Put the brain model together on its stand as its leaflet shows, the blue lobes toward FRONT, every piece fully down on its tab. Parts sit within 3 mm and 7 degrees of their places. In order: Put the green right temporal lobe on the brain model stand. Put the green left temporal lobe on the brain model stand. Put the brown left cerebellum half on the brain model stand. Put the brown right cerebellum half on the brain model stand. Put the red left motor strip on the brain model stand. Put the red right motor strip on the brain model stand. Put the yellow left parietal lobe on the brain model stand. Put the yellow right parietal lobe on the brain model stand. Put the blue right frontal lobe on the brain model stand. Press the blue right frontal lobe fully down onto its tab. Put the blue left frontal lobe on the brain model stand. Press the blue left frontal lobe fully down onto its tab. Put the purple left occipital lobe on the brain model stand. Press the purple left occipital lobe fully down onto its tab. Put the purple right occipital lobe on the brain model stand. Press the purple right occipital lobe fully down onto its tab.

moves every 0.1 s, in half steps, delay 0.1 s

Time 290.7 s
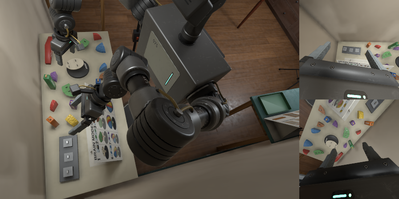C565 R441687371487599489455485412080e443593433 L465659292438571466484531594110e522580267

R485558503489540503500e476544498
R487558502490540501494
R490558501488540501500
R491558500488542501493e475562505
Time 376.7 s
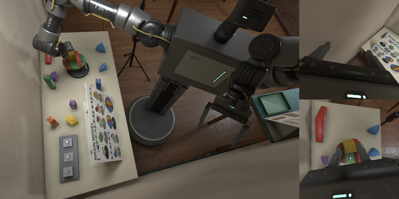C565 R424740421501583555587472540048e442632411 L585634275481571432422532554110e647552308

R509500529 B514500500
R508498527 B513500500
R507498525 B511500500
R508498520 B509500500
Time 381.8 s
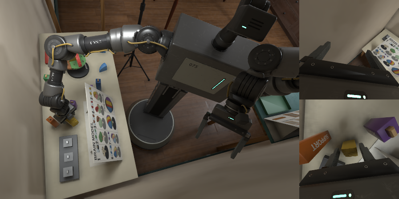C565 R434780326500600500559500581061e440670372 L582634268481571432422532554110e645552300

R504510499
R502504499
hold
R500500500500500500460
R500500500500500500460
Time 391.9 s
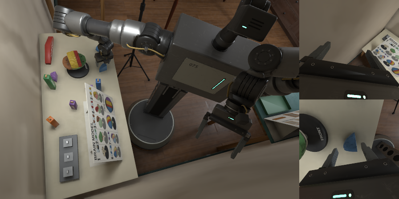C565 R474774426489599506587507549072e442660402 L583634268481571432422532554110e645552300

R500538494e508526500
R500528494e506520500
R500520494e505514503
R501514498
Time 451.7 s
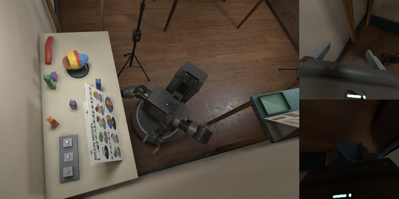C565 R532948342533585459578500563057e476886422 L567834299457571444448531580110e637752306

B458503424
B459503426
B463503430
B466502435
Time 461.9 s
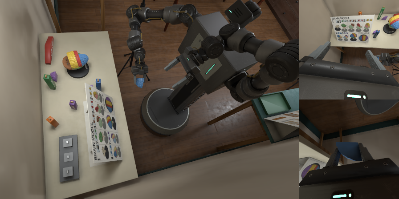C565 R542779400514585449596500527057e523718496 L558664347438571465484531594110e627584326

R500454500e500456500 L503456499e500456500
R500454500e500454500 L503454499e502454501
R500456500e500454500 L500456500e500454500
R500454500e500454500 L500454500e500456500
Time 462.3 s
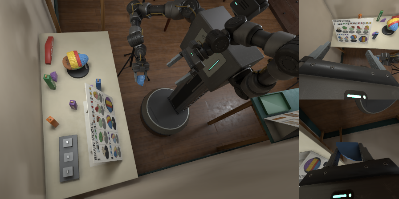C565 R542771400514585449596500527057e523711496 L558656347438571465484532593110e627577325

R500454500e500454500 L500454500e500456500
R500454500e500456500 L500456500e500456500
R500458500e500456500 L500458500e499456502
R502456501e500456500 L500456500e500456500
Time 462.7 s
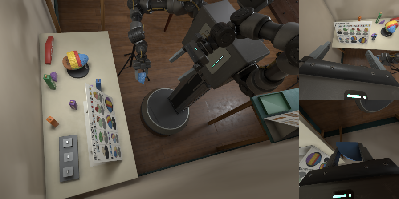C565 R542761400514585449596500527057e523700496 L558646347438571465484532593110e627566326

R502456501e500456500 L502456501e500456500
R500456500e500458500 L503456499e498456499
R500460500e502458501 L501460498e496456500
R500466500e504460500 L500466500e492456502
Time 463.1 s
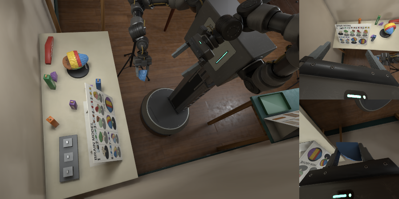C565 R542753400514585449596500527057e523693496 L558639347438571465484532593110e627560326

R500474500e504470502 L500476500e494466503
R500482500e502480501 L500482500e496478503
R502488501 L500488500
hold
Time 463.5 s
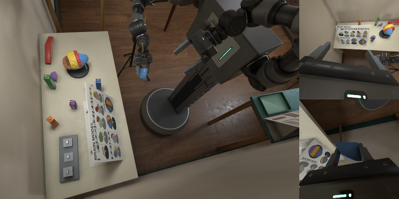C565 R542749400514585449596500527057e523687496 L558634347438571465484532593110e625553326

R501496498
hold
hold
hold
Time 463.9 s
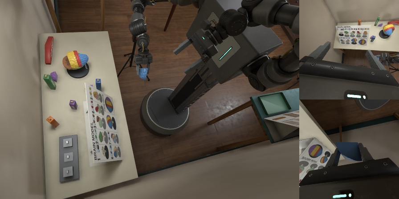C565 R542748400514585449596500527057e523687496 L558634347438571465484532593110e626552326

B501500502
B505500511
B512500525
B520501540
L494504490 B526501552
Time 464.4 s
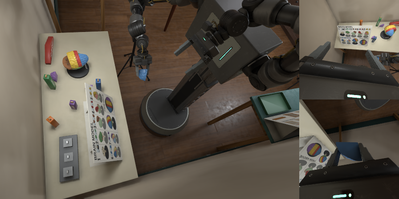C565 R541748396516585449595500530057e518687491 L559633344439570463480532593110e626552324

R496502491 B531502560
L498502492 B534502567
B536502571
B536502572
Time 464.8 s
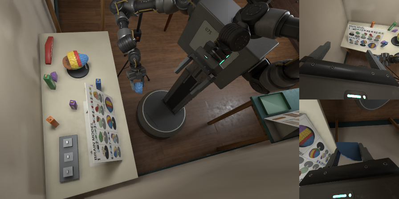C565 R534749370525585453588500547057e495687459 L561634321447571453464532588110e632552315

B535502570
B532502564
B527502555
B521501542
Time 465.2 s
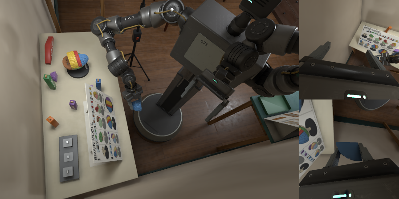C565 R533749339534585460577500564057e476687419 L569634298458571443447531579110e640552306

R502496506 B515501528
L502496511 B508500514
R500498507 L499496510
R499498506
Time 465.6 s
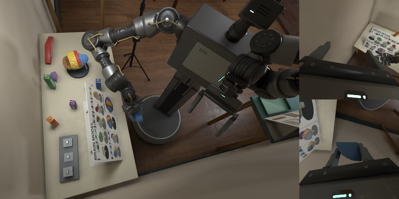C565 R535748325538585463570500571057e470687400 L575634287463571440440531573110e643552303

hold
hold
hold
hold
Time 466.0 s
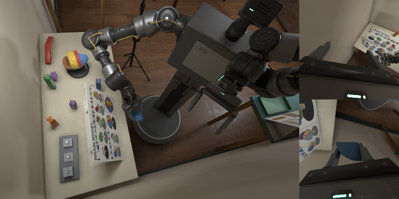C565 R534748326538585463570500571057e470687400 L574634289463570439440532573110e643552303

hold
hold
hold
hold
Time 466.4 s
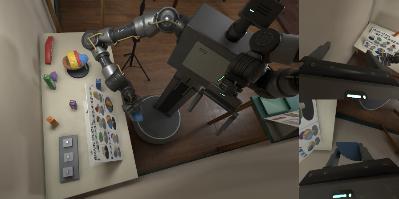C565 R534748326538585463570500571057e470687400 L574634288463571439440532573110e643552303

R485508528503508501500
R468516558507518503500
R453522584509530504500
R448524594509536504500
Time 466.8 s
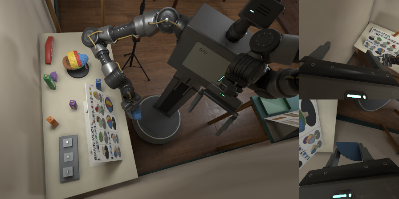C565 R531750331535586463574499567057e469685406 L575634287463571440440531573110e643552303

R447528600509540504500
R446528598508540505500
R448526597507540503500
R446526598507540503500
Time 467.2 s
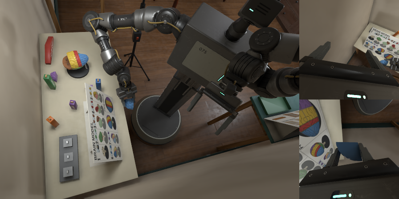C565 R521755350522589461589498546057e469679427 L574634288463571439440532573110e643552303

R446526598505540504500
R446526595503540505500
R446526598502542503500
R446526598502542503500
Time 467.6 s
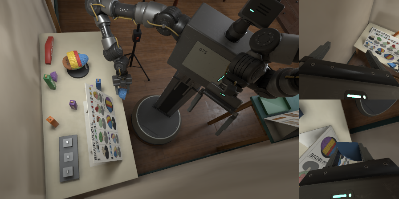C565 R510761369509591460598499519057e471667444 L574634288463571439440531573110e643552303

R445526596500542504500
R445526596499542506500
R443526597496542505500
R444524599496542505500
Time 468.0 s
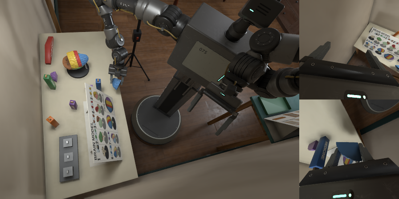C565 R499766389495592460600501490057e472657452 L574634288463571439440531573110e643552303

R444524599493542504500
R446526598493542504500
R446526595493540504500
R448526594492540505500
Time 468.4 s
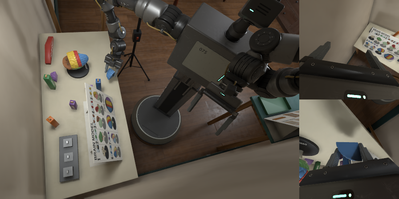C565 R488771408482590460593502463057e473655456 L574634288463571439440532573110e643552303

R448528597489540505500
R450530593489538505500
R456532580490534504500
R466532562493526504500
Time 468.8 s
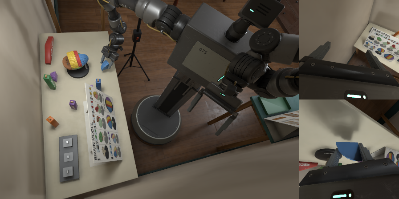C565 R477776427469586460579501439057e477659459 L574634288463571439440531573110e643552303

R482530535497516502500
R494526513e508528497
R498516501
hold
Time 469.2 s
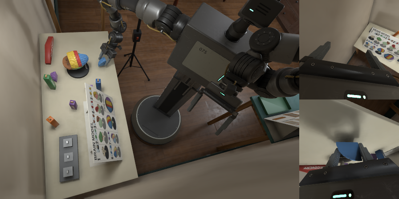C565 R473783436462584462571500430057e480666460 L574634288463571439440532573110e643552303

R500502500
hold
hold
hold
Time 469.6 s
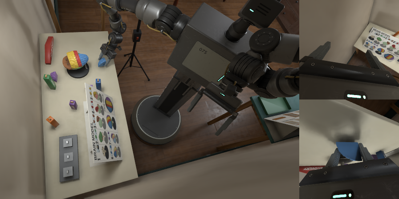C565 R473784436462585462571500430057e480666460 L574634288463571439440532573110e643552303

hold
R502506499
R502514499498500501500
R502514499
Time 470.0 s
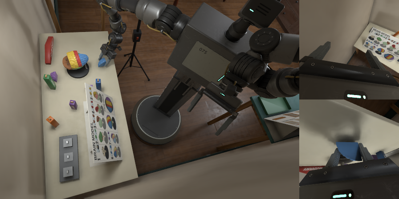C565 R473785436462584462571500430057e480667460 L574634288463571439440532573110e643552303

R501508502
R501508502
R502510499
R501508497
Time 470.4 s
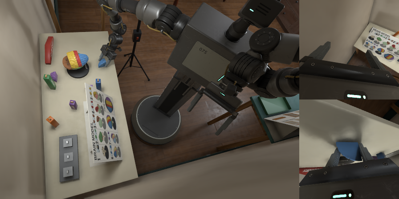C565 R473787436462584461571500430057e481669460 L574634288463571439440532573110e643552303

hold
hold
R500500500500500500516
R501498502
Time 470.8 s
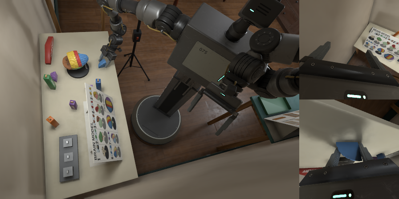C565 R473787436462584462571500430057e482670460 L575634288463571439440532573110e643552303

R505490504
R511480510
R516470514
R518464517
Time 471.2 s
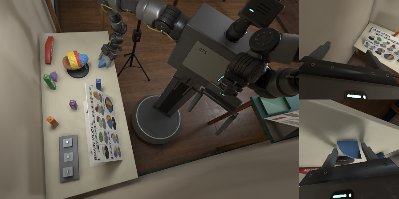C565 R474784437462584462571500430073e481667461 L574634288463571439440532573110e643552303

R524452523
R526444526
R525450525
R518464517
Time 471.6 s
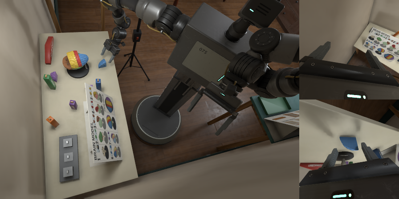C565 R479774442462584462571500430073e479661462 L574634288463571439440532573110e643552303

R511480510
R505490504
hold
hold
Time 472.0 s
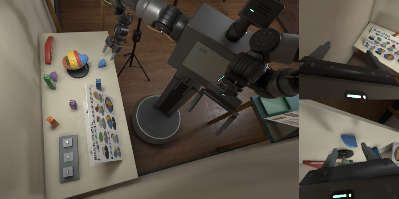C565 R481771443462584462571500430073e479659462 L574634288463571439440532573110e643552303

hold
R502476499499490498500
R503450498499480498500
R503434498498470497500
R504432495497464495500
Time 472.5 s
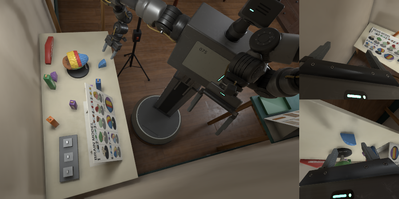C565 R481765443466584458577499436073e476652460 L574634288463571439440532573110e643552303

R499430498495460496500
R491432501493458497500
R478442509492458498500
R463452516491460496503
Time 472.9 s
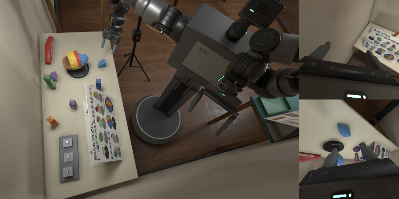C565 R481753443479584450590496456073e473643457 L574634288463571439440532573110e643552303

R450472522489460497500
R445488525488460500500
R443508526487460501500
R448522523487462501500
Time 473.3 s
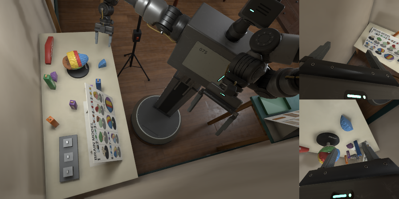C565 R470747448498580439599493487076e472642456 L574634288463571439440531573110e643552303

R461542517485464502500
R475554509483464503500
R490554504485470502500
R497546499488474503500e567606531
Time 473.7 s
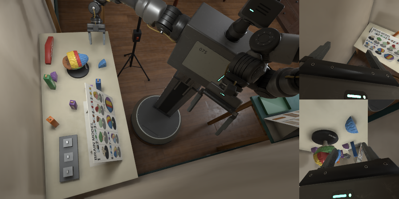C565 R464755450514572433599493513076e482663464 L574634288463571439440532573110e643552303

R502540496490478504500e568600526
R503542498490478504500e572604514
R506550498489476505500e559596496
R508546495485478502500
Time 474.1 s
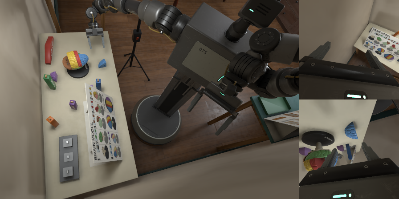C565 R464764450524568431595496530076e495683467 L575634288463571439440531573110e644552303

R508536483487484501500
R506524480494490502500
R503512486
R502504496500498500500
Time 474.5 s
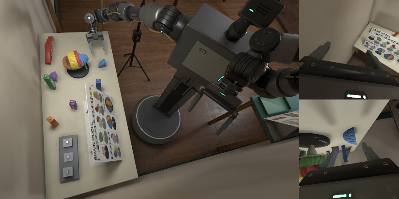C565 R466770448530563428592500539076e497689463 L574634288463571439440532573110e644552303

hold
hold
hold
hold
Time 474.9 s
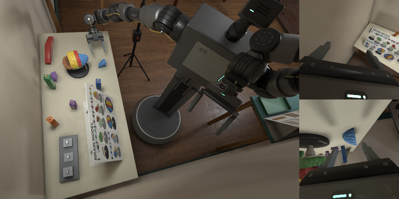C565 R466771447531563429592500540076e497690463 L574634288463571439440532573110e643552303

R507514484
R514526470
R519538459
R518540458
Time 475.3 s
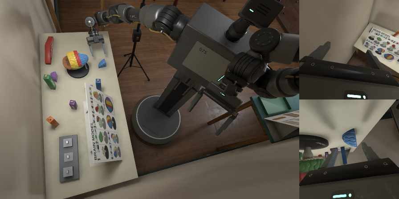C565 R467774444531563429592500540076e497691462 L574634288463571439440532573110e643552303

R520542457
R517538459
R515532464
R513526473500502500500e512526481
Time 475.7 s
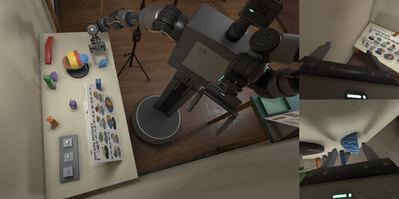C565 R471782435531563429592500540076e498696457 L574634288463571439440532573110e643552303

R510518482
R508514486
hold
hold
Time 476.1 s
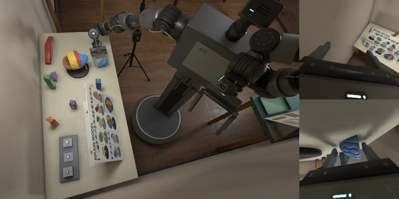C565 R473786431531563428592500539076e500700454 L575634288463571439440532573110e643552303

hold
R500500500501500502496
hold
R502500499
R502500499500500500496
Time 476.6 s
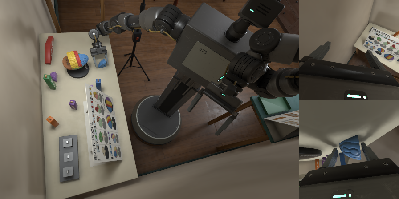C565 R473786431530563429592500539072e500701454 L574634288463571439440532573110e643552303

hold
R500500500499500498496
hold
R500498500500500500496
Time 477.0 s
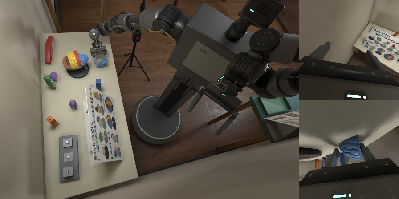C565 R473786431531563428592500539064e500701454 L574634288463571439440532573110e643552303

hold
R500500500500500500496
R500500500
R500500500500500500496
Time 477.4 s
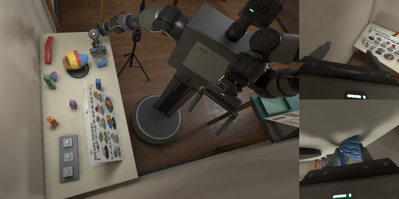C565 R473786431531563429592500539056e500701454 L574634288463571439440532573110e643552303

hold
hold
hold
hold
R500476500499498506500
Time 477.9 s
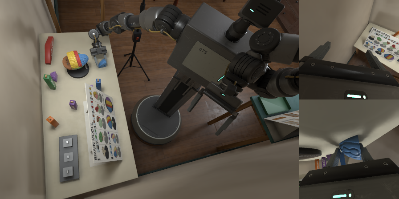C565 R473786431531563429592500539056e500701454 L574634288463571439440532573110e643552303

R498454497496494509500
R500452493496492512500e469464510
R502468492494492513500e447444505
R502478499494492513500e437430497
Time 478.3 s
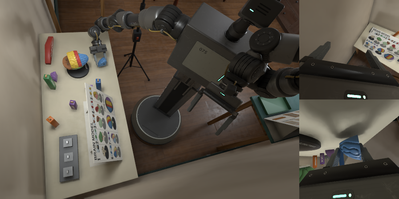C565 R473780430529564429590507543056e497698455 L575634288463571439440532573110e643552303

R499482503497492514500e443442491
R498482501497490518500e444444483
R499476498495484527500e441434481
R500470496494482532500e443422484
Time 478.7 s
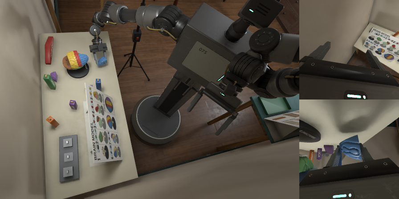C565 R472775430525565428584521549056e483683453 L574634288463571439440532573110e644552303

R498466494495480534500e451420493
R500468493495478534500e465424501
R499468491495478534500e475430509
R500468488494478535500
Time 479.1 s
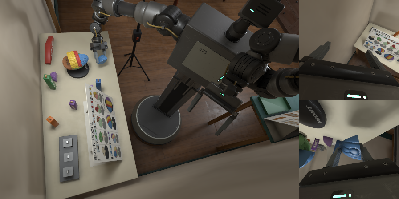C565 R472769429520568429570541559056e475668452 L574634288463571439440532573110e643552303

R500468488496478535500
R499468487496478535500
R500468488497476533500
R499470487497476533500
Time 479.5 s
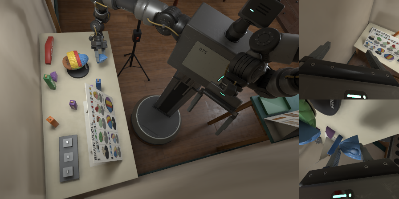C565 R472763426514570430548557566056e472656453 L574634288463571439440532573110e643552303

R499470487498478534500
R499472484498478534500
R498472482498476534500
R499476479500476533500
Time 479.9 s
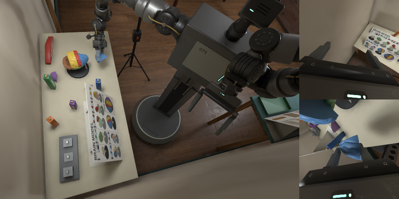C565 R472758423509571430522567571056e472647456 L574634288463571439440532573110e643552303

R498478475500476533500
R499484472501478532500
R500492469501478532500
R501502471502476534500
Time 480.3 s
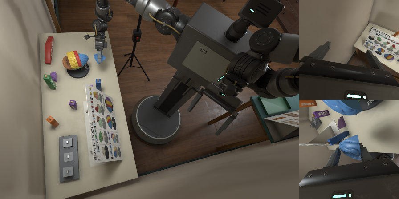C565 R471755419503573432499568573056e473642457 L574634288463571439440532573110e643552303

R501510471502476534500
R500516474502476534500
R500520477504476533500
R499524479504476533500
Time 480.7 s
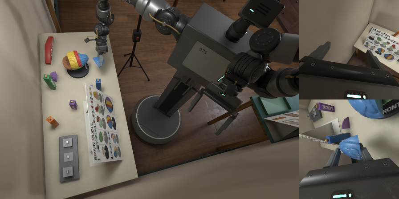C565 R471758413497574433467562571056e472643456 L574634288463571439440532573110e643552303

R498526482504476533500
R499528487506478532500
R500528488506478532500
R500530488506476532500
